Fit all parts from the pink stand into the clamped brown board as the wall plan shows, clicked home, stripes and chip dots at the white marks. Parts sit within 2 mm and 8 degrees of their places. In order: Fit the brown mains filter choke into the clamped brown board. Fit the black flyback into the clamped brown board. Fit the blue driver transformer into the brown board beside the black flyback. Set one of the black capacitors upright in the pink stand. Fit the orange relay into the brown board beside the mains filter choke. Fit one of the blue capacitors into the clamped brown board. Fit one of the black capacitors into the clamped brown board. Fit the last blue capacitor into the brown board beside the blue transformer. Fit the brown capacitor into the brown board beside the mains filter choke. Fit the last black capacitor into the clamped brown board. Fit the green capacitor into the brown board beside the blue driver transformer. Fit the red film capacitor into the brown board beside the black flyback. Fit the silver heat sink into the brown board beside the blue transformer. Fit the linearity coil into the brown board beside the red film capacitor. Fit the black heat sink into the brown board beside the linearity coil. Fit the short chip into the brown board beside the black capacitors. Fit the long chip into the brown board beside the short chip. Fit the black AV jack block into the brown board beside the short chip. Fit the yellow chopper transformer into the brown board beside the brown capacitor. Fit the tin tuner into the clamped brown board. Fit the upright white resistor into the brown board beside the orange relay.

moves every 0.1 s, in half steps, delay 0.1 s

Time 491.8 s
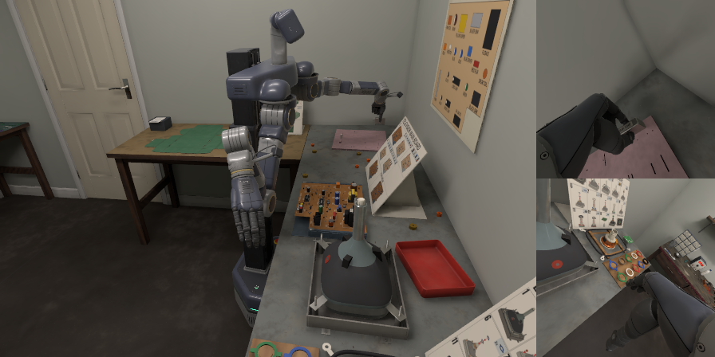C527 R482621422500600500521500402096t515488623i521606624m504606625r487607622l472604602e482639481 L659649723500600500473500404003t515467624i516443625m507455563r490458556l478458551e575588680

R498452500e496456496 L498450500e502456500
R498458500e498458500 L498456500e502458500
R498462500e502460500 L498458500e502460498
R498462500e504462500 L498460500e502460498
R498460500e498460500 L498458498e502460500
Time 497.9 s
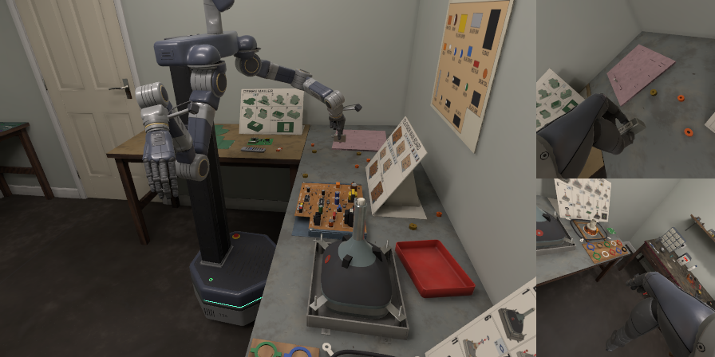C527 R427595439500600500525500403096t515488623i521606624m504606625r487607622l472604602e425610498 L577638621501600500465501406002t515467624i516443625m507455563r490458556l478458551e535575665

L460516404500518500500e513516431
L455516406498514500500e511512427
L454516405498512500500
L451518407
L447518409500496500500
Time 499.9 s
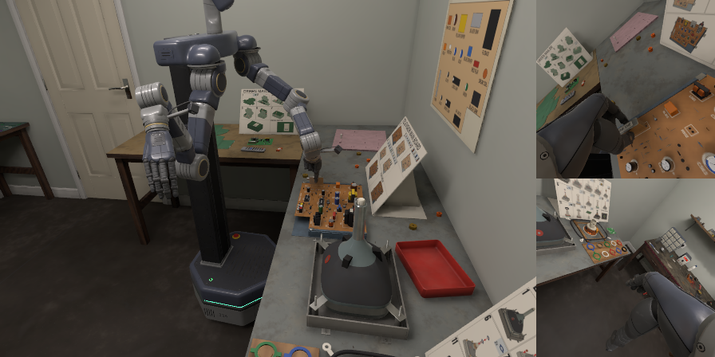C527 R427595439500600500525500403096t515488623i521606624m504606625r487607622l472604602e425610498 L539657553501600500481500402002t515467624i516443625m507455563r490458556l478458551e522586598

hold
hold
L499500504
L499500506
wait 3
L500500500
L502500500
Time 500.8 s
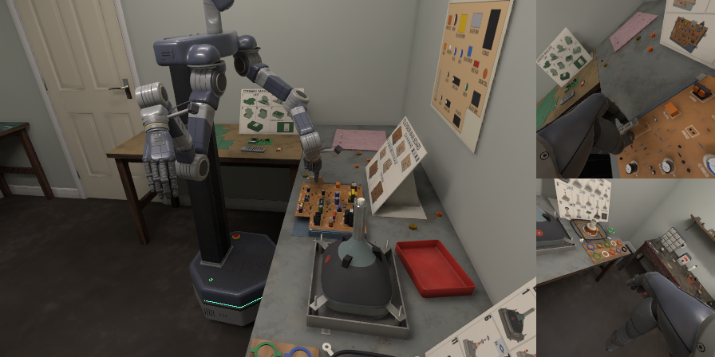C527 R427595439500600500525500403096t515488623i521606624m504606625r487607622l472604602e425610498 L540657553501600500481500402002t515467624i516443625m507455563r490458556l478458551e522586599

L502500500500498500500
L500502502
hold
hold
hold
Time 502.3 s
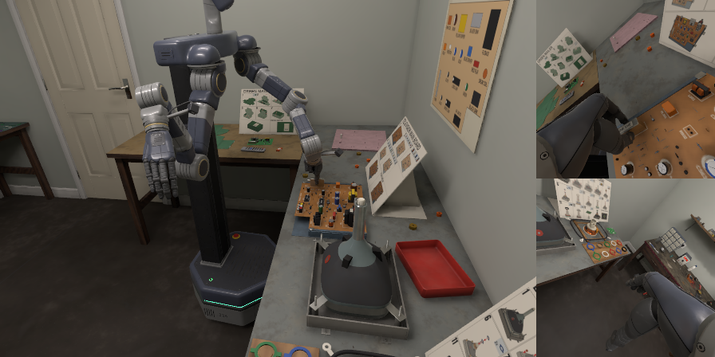C527 R427595438500600500525500403096t515488623i521606624m504606625r487607622l472604602e425610498 L540659553501600502481502402002t515467624i516443625m507455563r490458556l478458551e521586597

hold
hold
hold
L498502504t504474490i505527487m500500501l500500501
L498506504t506461480i509539475r500499501
L500510502t506460478i509540473r500499500
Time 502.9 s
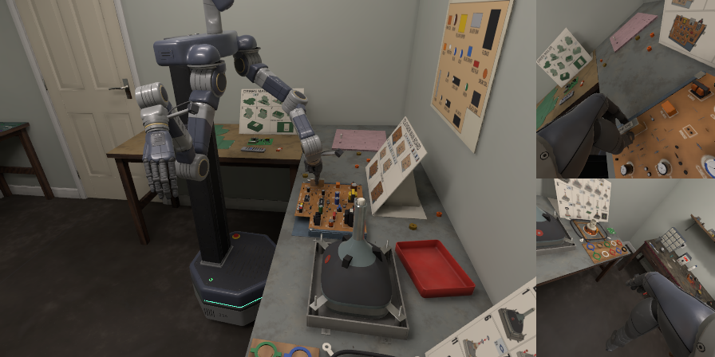C527 R427595438500600500525500403096t515488623i521606624m504606625r487607622l472604602e425610498 L540660553501600501481502402002t515467624i516444625m507455563r490458556l478458551e521587597

L500514502t507459477i509540473l501500500
L499518504t507460478m500500499l501500499
L498520504i510542472
L499520504t506460478i509541473
hold
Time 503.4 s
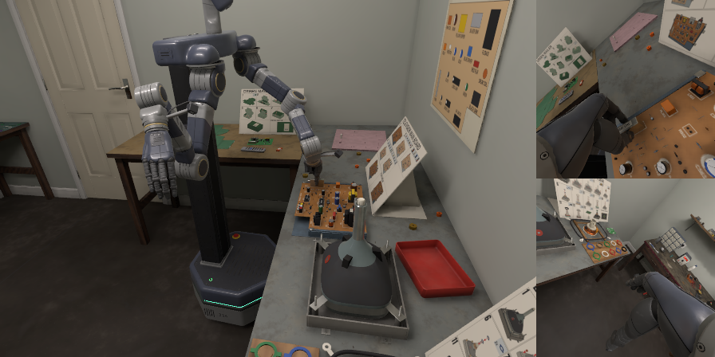C527 R427595439501600500525500403096t515488623i521606624m504606625r487607622l472604602e425610498 L540660553502600501481502402001t515465623i516443625m507455563r490457556l478458551e520587596

hold
L499518504
L499510504
L499502506
L499500506
hold
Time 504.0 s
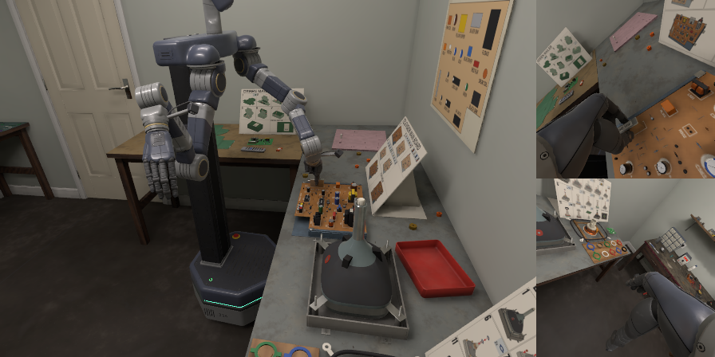C527 R427595438500600500525500403096t515488623i521606624m504606625r487607622l472604602e425610498 L540660553501600501481502402001t514465623i516443625m507455563r490457556l478458551e520587596

hold
R498498504
hold
hold
L499498504
L499494504
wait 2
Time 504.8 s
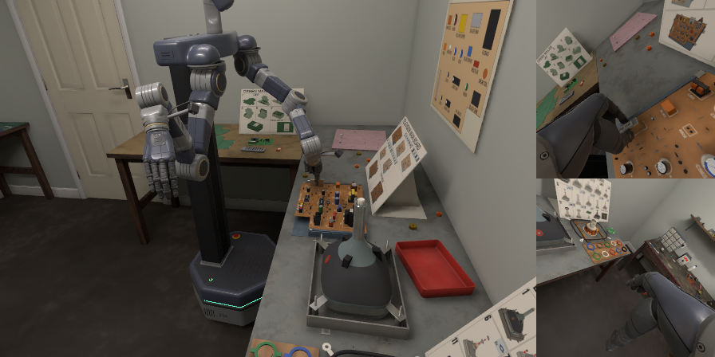C527 R428595438500600500525500403096t515488623i521606624m504606625r487607622l472604602e425610498 L540660553501600501481502402001t515465623i516443625m507455563r490457556l478458551e520587597

hold
Lt503478491i504523489
Lt499500500i500501500
Lt500501500i500498500
Lt500502500i499497500
Lt500502499i499496499
Lt500505500i499493500m500500502r500501502l500501501
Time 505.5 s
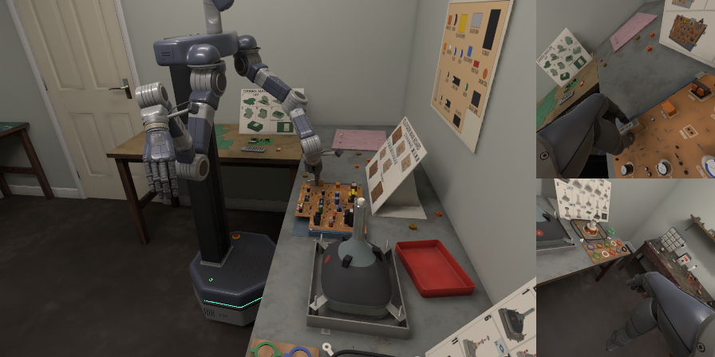C527 R427595439500600500525500403096t515488623i521606624m504606625r487607622l472604602e425610498 L540660553501600501481502402006t515469624i516441625m507455563r490457556l478458551e521587597

Lm500503504r500500504l501503503
Lm499500505r500501504l500501504
Lt501500500m499500504l500501503
Lm499498505r500503504l500499504
L500488502m500500506r500502504
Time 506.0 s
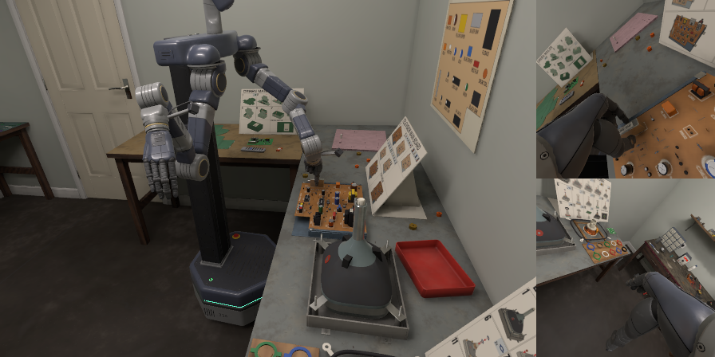C527 R427595439500600500525500403096t515488623i521606624m504606625r487607622l472604602e425610498 L540660553501600501481502402013t515473624i515434626m506456568r490458561l478460555e521587597

L500470502e514486504
L509454509500504500500t500500501m500501503r500500502l500500501
L526442521500510500500r500500502
L547446540500518500500m500500501
L567460557500526502500l501501501
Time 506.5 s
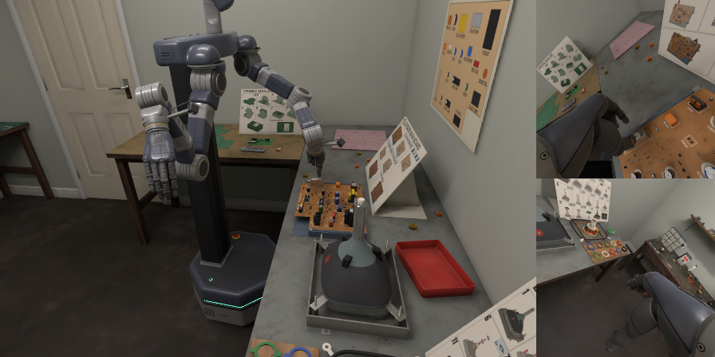C527 R427595438500600500525500403096t515488623i521606624m504606625r487607622l472604602e425610498 L545649556502600501475502403012t515473625i515434626m506457574r490460565l478460558e526584601

L576476570500530502500e547482576
L577486576500528500500e540482582
L573490580500528500500l500501501e531486587
L568494581500528500500e523486590
L566498587500526500500e517486591
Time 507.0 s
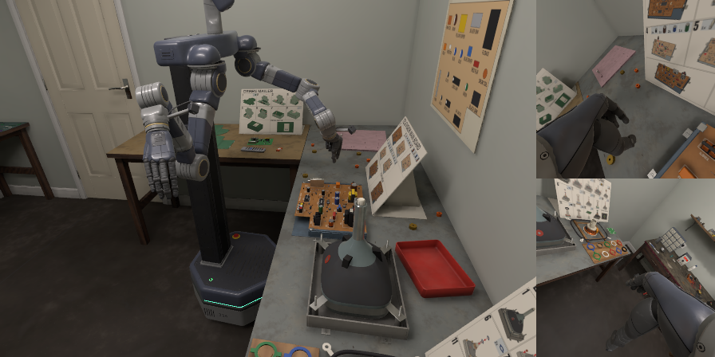C527 R428595439500600500525500403096t515488623i521606624m504606625r487607622l472604602e425610498 L565644575501600501450501413012t515473625i515434626m506457574r490460566l478461559e537579624

L561498590500526500500e511486592
L557500592500526500500e502486593
L555502594500526500500e494486592
L552504597500524500500e488482593
L548504599500524498500e483480591
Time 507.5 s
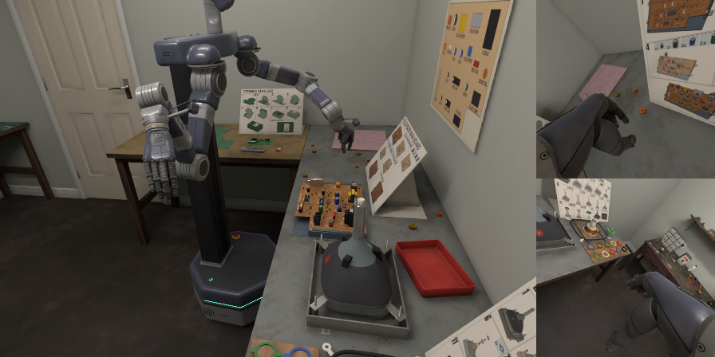C527 R427595439500600500525500403096t515488623i521606624m504606625r487607622l472604602e425610498 L582644600500600501430501429012t515473625i515434626m506457574r490460566l478461560e539575650

L542504600500524498500e475482590
L538504602500524500500e469482585
L535506603500524500500e463480582
L533506603500526500500e458482577
L529506604498526500500e455484571
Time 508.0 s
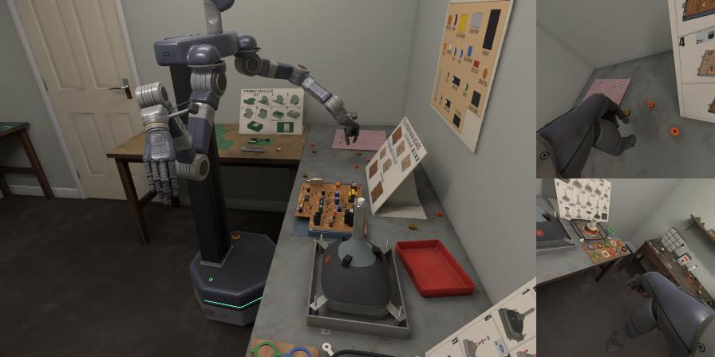C527 R427595439500600500525500403096t515488623i521606624m504606625r487607622l472604602e425610498 L594646628500600501415501447012t515473625i515434626m506457574r490460566l478461560e531570675

L523508606498526500500e451482566
L521510607500526498500e452480558
L517510607500526500500e456482549
L513512606500528500500e456482543
L509514606500530500500e465478534
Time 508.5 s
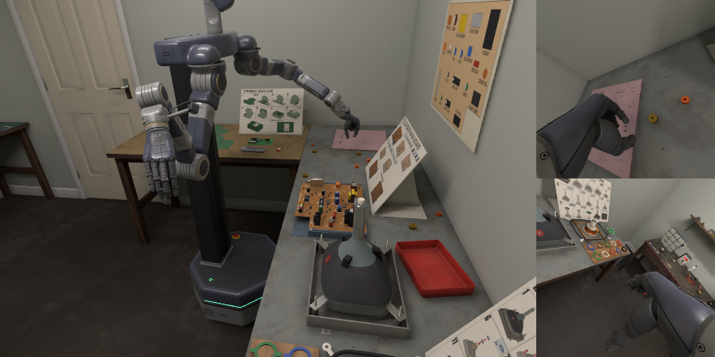C527 R427595439500600500525500403096t515488623i521606624m504606625r487607622l472604602e425610498 L600649658500600501404500470012t515473625i515434626m506457574r490460566l478461560e519565692

L504514599498528500500e472476527
L501510585498524500500
L499510574500522500500
L499510570500522498500
L496512566500522498500
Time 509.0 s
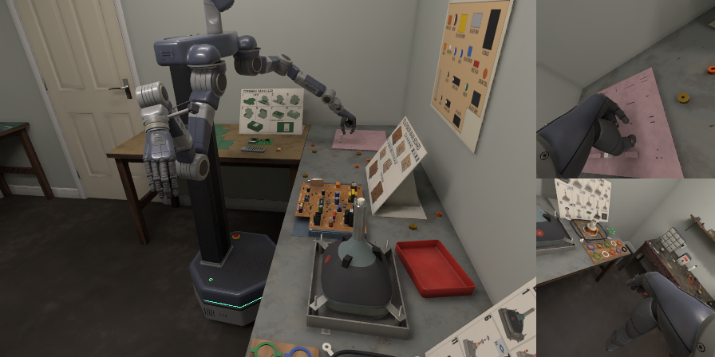C527 R428595439500600500525500403096t515488623i521606624m504606625r487607622l472604602e425610498 L601653682500600500400500494012t515473625i515434626m506457574r490460566l478461560e512559699

L494512562500522500500
L492514563500524500500
L489520569500528500500
L486524567502528500500
L486524551502524498500
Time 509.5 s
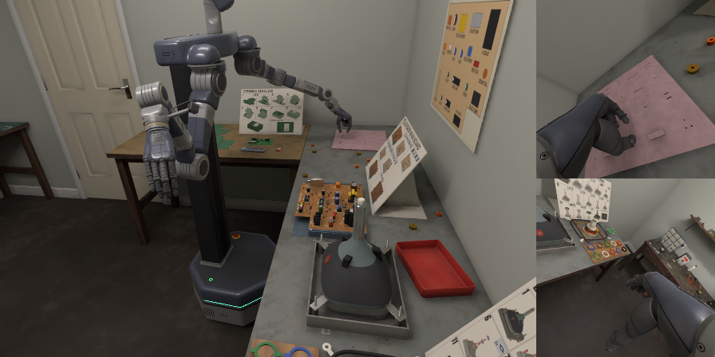C527 R427595439500600500525500403096t515488623i521606624m504606625r487607622l472604602e425610498 L599658701500600500401500516012t515473625i515434626m506457574r490460566l478461560e504574699

L490524535500516498500
L494522517500508500500
L495520505502504500500
L498516500
L498512500
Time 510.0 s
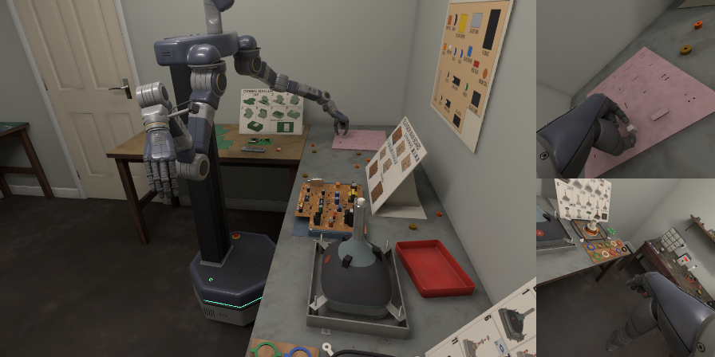C527 R428595439500600500525500403096t515488623i521606624m504606625r487607622l472604602e425610498 L597664707500600500404500527012t515473625i515434626m506457574r490460566l478461560e506582694

hold
hold
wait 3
L498498498
hold
hold
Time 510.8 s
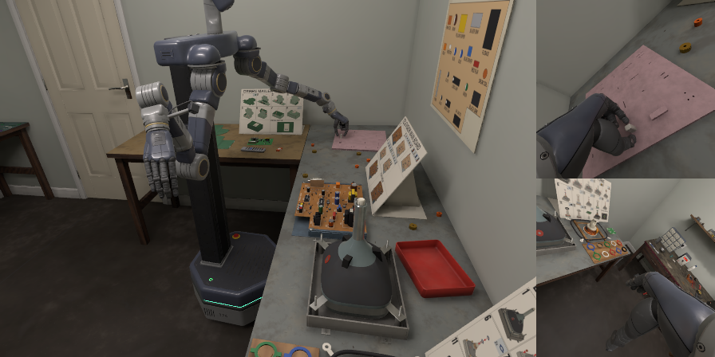C527 R428595439500600500525500403096t515488623i521606624m504606625r487607622l472604602e425610498 L597665707500600500404500527012t515473625i515434626m506457574r490460566l478461560e507583693

L500498498t500497500i500502500
Lt500494500i500505500
Lt500494500i500505500
L498500500t500494500i500506500
Lt500494500i501506500
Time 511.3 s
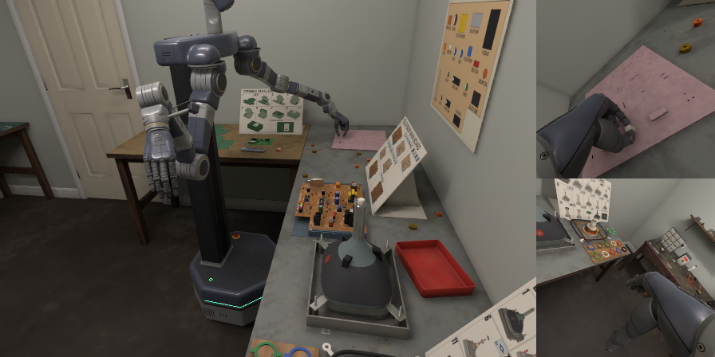C527 R428595439500600500525500403096t515488623i521606624m504606625r487607622l472604602e425610498 L598665707500600500404500527005t515467625i515438626m506457574r490460566l478461560e507583693

Lt500494500i501506500
hold
Lt500494498i501507498m500500499l501499499
Lt501488495i502512495m500500497r500500497l501499498
L498498500t502483493i503516493l501500497
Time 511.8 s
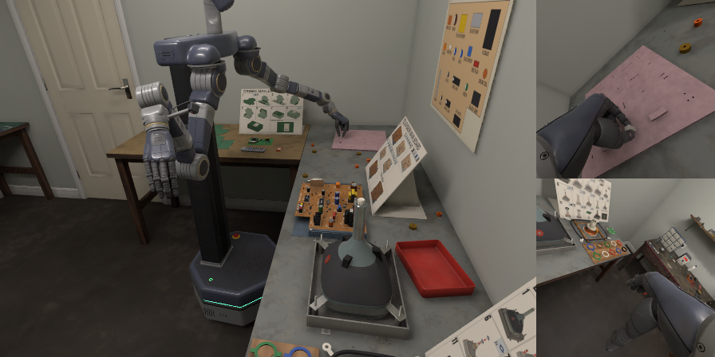C527 R428595439500600500525500403096t515488623i521606624m504606625r487607622l472604602e425610498 L598665707500600500404500527000t515463625i516443626m506456574r490460566l479461559e507583692

L498494500m500500497r500500497l501500497
L498488502t502483494i502516494m500500497r500500497
L498478500m500500497r500500497l501500498
L498470500m500500497r500500497l500500498
L498466500
